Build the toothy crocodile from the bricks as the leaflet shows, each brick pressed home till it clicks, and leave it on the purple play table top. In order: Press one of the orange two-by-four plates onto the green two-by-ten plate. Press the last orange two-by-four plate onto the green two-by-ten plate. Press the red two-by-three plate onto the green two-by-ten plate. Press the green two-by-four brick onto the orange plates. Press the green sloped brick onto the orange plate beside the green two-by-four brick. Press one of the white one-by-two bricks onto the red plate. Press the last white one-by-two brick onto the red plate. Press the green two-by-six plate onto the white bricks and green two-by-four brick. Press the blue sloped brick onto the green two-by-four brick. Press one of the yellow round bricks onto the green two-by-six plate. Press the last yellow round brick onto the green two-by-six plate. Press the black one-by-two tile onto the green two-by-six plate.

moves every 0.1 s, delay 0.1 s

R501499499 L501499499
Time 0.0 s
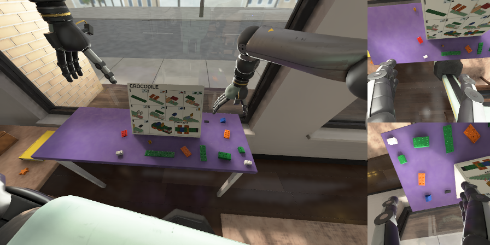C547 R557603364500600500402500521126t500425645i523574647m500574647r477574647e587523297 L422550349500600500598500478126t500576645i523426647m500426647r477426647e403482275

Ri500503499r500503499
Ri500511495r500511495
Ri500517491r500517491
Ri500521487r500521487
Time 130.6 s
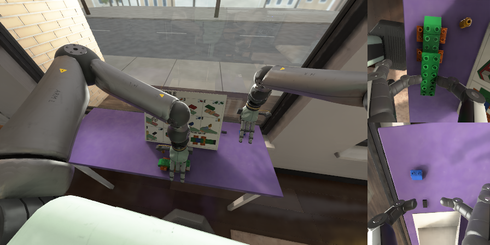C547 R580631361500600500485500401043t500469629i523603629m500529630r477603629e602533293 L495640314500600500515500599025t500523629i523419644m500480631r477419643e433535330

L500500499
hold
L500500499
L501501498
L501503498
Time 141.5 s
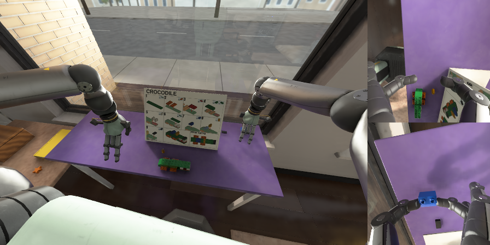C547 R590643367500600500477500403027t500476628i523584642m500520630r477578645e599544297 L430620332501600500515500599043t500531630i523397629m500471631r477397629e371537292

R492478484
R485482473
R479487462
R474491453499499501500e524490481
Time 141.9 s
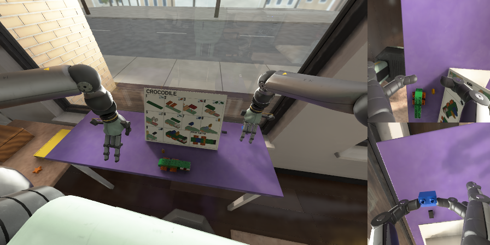C547 R586635361500600500477500403027t500476628i523582644m500520630r477578645e605538293 L430620332501600500515500599043t500531630i523397629m500471631r477397629e371537292

R470494448e522492481
R468497445499499500500e518495484
R469499447499499500500e513498488
R468499451 L500499499
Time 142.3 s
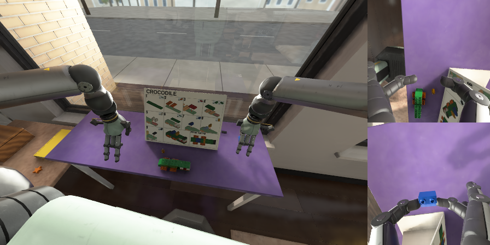C547 R572633337500600500478500402027t500476628i523582644m500520630r477578645e617535283 L430620332501600500515500599043t500531630i523397629m500471631r477397629e371537292

R467500457499499501500
R465500462e493496505
R463500469499499500500e483488512
R460499474499498500500e476489517
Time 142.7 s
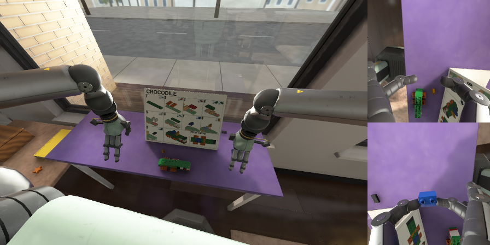C547 R557633319499600500479500402027t500476628i523582644m500520630r477578645e614532285 L430620332501600500515500599043t500531630i523397629m500471631r477397629e371537292

R455499480
R452499485
R449499492500499500500
R445499498
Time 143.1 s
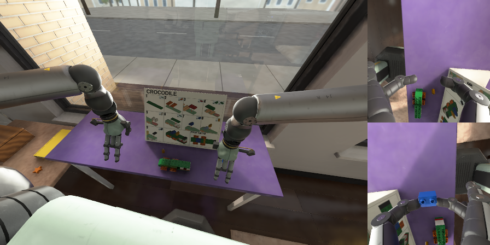C547 R540633312500600499480499402027t500476628i523582644m500520630r477578645e604531292 L430620332501600500515500599043t500531630i523397629m500471631r477397629e371537292

R443499503500499501500e448502523
R439499505499499501500e444501520
R438499506
R440500506500499500500
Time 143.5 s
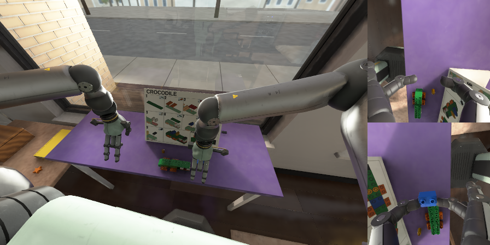C547 R511633313500600498482498402027t500476628i523582644m500520630r477578645e575532304 L431620332501600500515500599043t500531630i523397629m500471631r477397629e371537292

R443501507
R447503506501499501500
R455506504
R469509503
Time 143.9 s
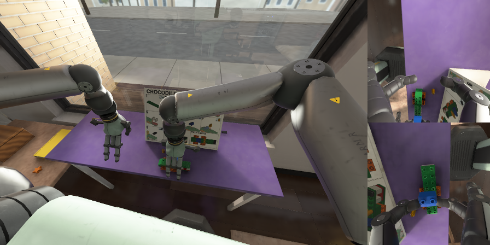C547 R489634316500600498483498401027t500476628i523582644m500520630r477578645e557535306 L431620332501600500515500599043t500531630i523397629m500471631r477397629e372537292

R483512502
R493512500
R499507499
hold
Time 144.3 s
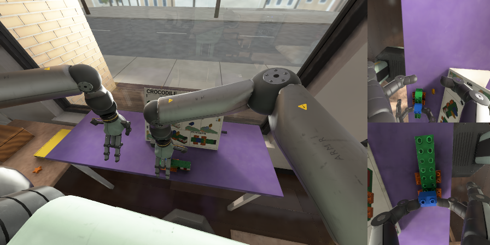C547 R480639317500600498483498401027t500476628i523582644m500520630r477578645e547539306 L431620332501600500515500599043t500531630i523397629m500471631r477397629e372536292

Rt500504499m500491496
hold
hold
R500501497
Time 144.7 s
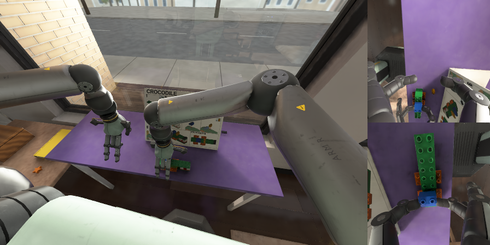C547 R480639317499600499483499401027t500476629i523582644m500520630r477578645e547539306 L431620332501600500515500599043t500531630i523397629m500471631r477397629e372537292

R499504496
R500505497
R502504498
hold
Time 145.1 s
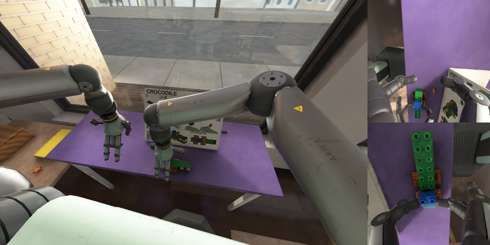C547 R479641316499600499483499401027t500476629i523582644m500520630r477578645e547540306 L431620332501600500515500599043t500531630i523397629m500471631r477397629e372537292

R502501499
R502501499
R501502499
hold
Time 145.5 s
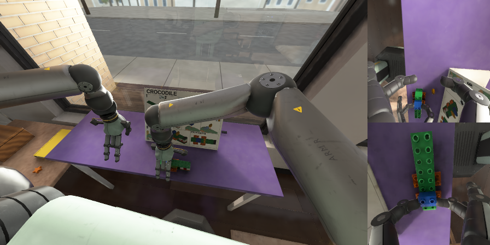C547 R480642316499600499483499401027t500476629i523582644m500520630r477578645e547541306 L431620332501600500515500599043t500531630i523397629m500471631r477397629e372537292

hold
R501503499
R501505499t500509497i500502499m500486493r500502499
R501507499t500514494m500479488r500503499
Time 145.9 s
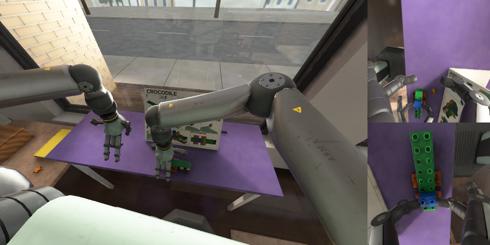C547 R480643316499600499483499401026t500476628i523582644m500520629r477578645e547541307 L431620332501600500515500599043t500531630i523397629m500471631r477397629e372537292

R501508500t500515493i500501499m500477487r500501499
R501509500r500499500e497502500
R501509499t500515494
R501509499i500498501m500476489
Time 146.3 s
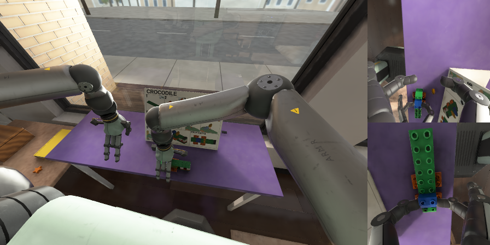C547 R480644316499600499484499401026t500477627i523583643m500520628r477579644e547542307 L431620333501600500515500599043t500531630i523397629m500471631r477397629e372537293

R501508499t500513495i500497502m500478490r500499501
R501502499t500512496i500496502m500481493
R501496499t500508497i500498501m500486495
R501495500t500503499i500501499m500495499r500500499
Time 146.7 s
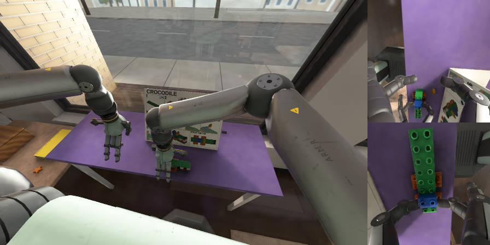C547 R480644316499600499484499401026t500476628i523580645m500520629r477578645e547541307 L431620333501600500515500599043t500531630i523397629m500471631r477397629e372537293

Rt500500499m500500499r500500499
R501498498t500499499
Rt500499499m500500499r500501500
Rt500499499i500501500m500500499
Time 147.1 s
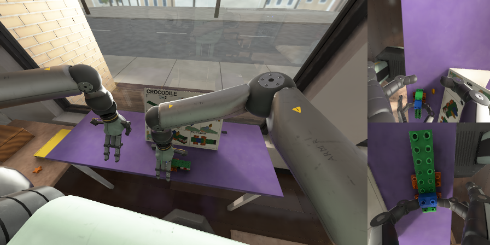C547 R480643316499600499483499401029t500475628i523582643m500522629r477578644e547540306 L431620332501600500515500599043t500531630i523397629m500471631r477397629e372537292

hold
hold
R501498499
R501493499
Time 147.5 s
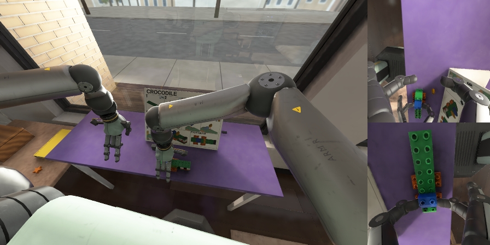C547 R480643316499600499483499401030t500474627i523583643m500522629r477579645e547540306 L431620332501600500515500599043t500531630i523397629m500471631r477397629e372537292

R501489499
R500492499
R500497499t500500501i500509494m500501501r500511494
Ri500511493m500502501r500514492
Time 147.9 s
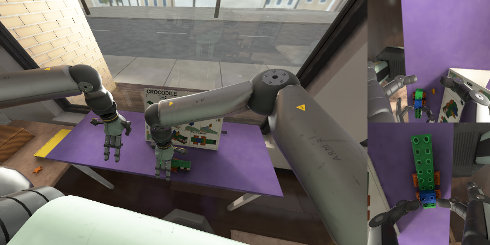C547 R480640316499600499483499401030t500474627i523583643m500522628r477579645e547539306 L431620332501600500515500599043t500531630i523397629m500471631r477397629e372537292

Ri500512492m500503502r500516490
R501498499t500499501i500512491r500513491 Lt500497500m500502500
R503492499t500495501i500510492m500506501r500510493 Lt500493500m500505500
R506487499r500507494 Lm500505500
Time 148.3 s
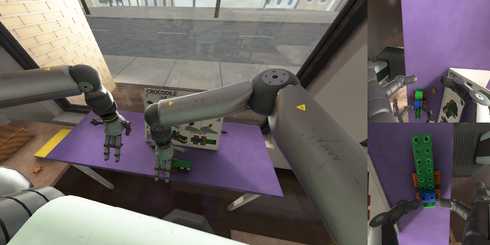C547 R480639316499600499483499401033t500474628i523597634m500524630r477596634e548538306 L431620332501600500515500599041t500530630i523397629m500472631r477397629e372537292

R516486499500501500500r500504496 Lm500505500
R529489499500503500500i500502498 L502499499t500497499m500505500
R542492500500507500500r500504496 L508502499m500505500
R551495500500511500500r500504496 L516506500t500498499
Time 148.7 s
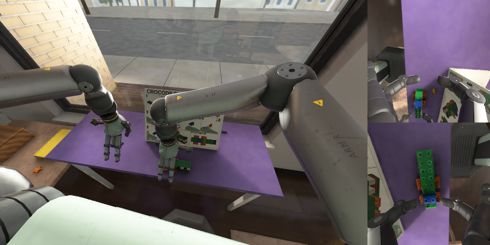C547 R489634316499600499480499402042t500469629i523602630m500529630r477598633e560535306 L431620332501600500515500599029t500524629i523397629m500478631r477397629e373536293

R558497499500518500500r500504496e550488493 L524512501500505500500t500497500e517491520
R561498499500524500500e552485488 L530515501500512500500t500501500
R561499499500527500500e552495486 L531515501500521500500t500499499i500503503m500505498r500503502
R561500499499529499500e555501483 L531516501500528500500t500498500i500500501m500501500r500500501
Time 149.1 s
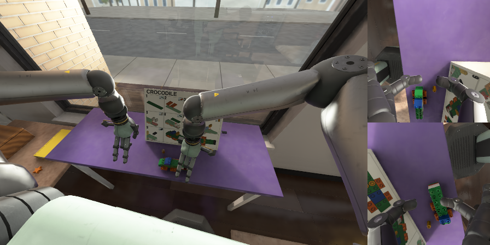C547 R514633316499600500452499412042t500469629i523602629m500529630r477598633e583531301 L442626333500600500527500596025t500523629i523397629m500480631r477397629e381533303

R562500499499530499500r500504496e555503479 L532516502501531500500t500498499i500501501m500503499
R562500499500529499500e553503475 L532516502501531500500t500498500i500499499m500498501
R560499500500528500500e549504472 L532516501500532499500t500499500
R559499501500528500500r500506494e545504470 L532517501500531499500
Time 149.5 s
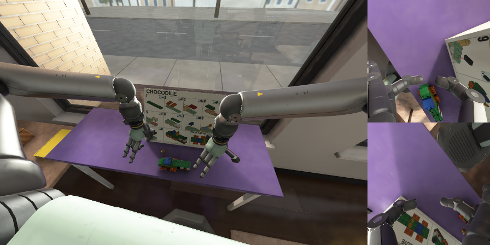C547 R540633316499600500419499441042t500469629i523602629m500529630r477598633e607532290 L455633334500600500568500574021t500521629i523399631m500482630r477398629e394532314

R554499504500525499500 L531517502500525500500
R548499509500523499500 L529516501500518500500
R544499514500523499500r500504496 L523514501501509499500
R541498519500522499500 L515511501
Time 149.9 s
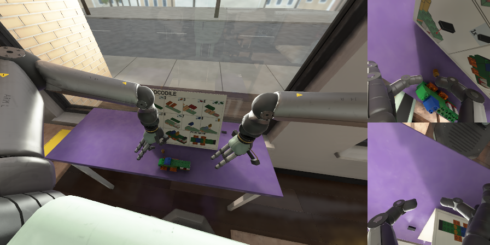C547 R563633320499600500403499476042t500469629i523602629m500529630r477599632e620534279 L468641335500600500588500547022t500521629i523399630m500481631r477398629e406534323

R536497524500521499500 L507505499
R533497529500521499500e500501500 L502501499500500500500
R528497534500518499500e494501507
R523497538500515500500r500504496e488501513
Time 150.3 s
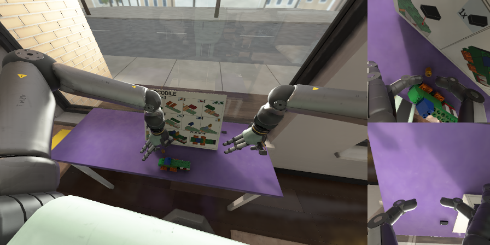C547 R578632331500600500400500507042t500469629i523602629m500529630r477598633e621535278 L471643336500600500589500546023t500521629i523399630m500481631r477398629e408535324

R518497539500510500500e483502518
R515496538501506499500e480502520
R512497532501503499500e481501518
R508498523r500504496
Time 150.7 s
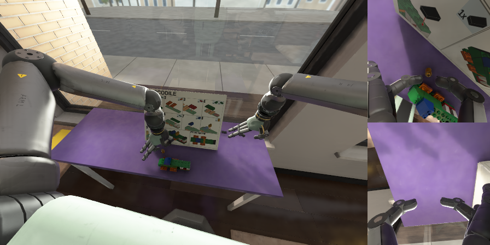C547 R586631348499600499402500521042t500469629i523602629m500529630r477598633e614535285 L471643335500600500589500546023t500521629i523399630m500481631r477398629e408535324

R504498512
hold
hold
R500499499r500504496
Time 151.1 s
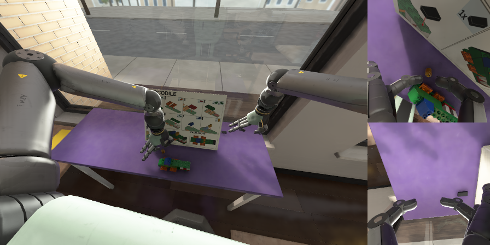C547 R588631353500600499402500521042t500469629i523602629m500529630r477598633e612536287 L471643335500600500589500546023t500521629i523399630m500481631r477398629e408535324

hold
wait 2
R499499500r500504496 L499500500
hold
hold
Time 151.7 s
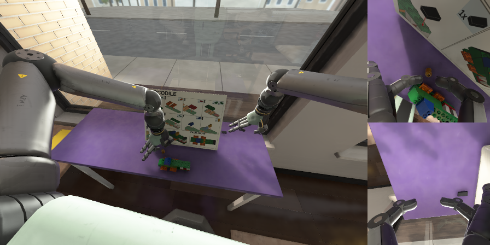C547 R588631353500600500402500521042t500469629i523602629m500529630r477598634e612536287 L471643336500600500589500547023t500521629i523399630m500481631r477398629e408535324

hold
Rr500504496 L501502496
L502505494
L502507495
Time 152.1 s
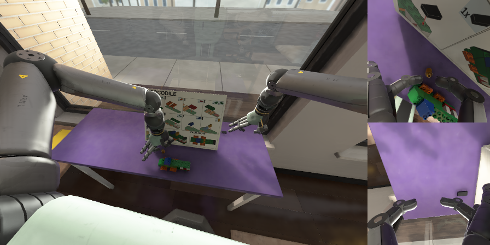C547 R588631353500600500402500521042t500469629i523602629m500529630r477597634e612536287 L471645335500600500589500546023t500521629i523399630m500481631r477398629e408536324

L501508497
Rr500504497 L500508498
L499508499t500498500m500502500
Lt500495500m500505500
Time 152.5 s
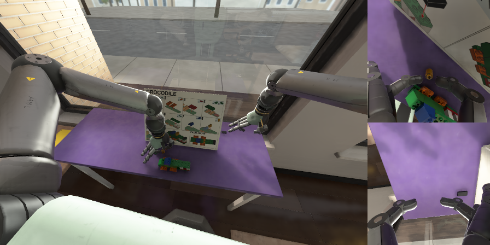C547 R588631353500600500402500521042t500469629i523602629m500529630r477598633e612536287 L471648334500600500589500547022t500521629i523399630m500481631r477398629e409538325

Rr500504496 L500501499
Lt500496500m500505500
Rr500504497 Lt500497500m500505500
Lt500497500m500505500
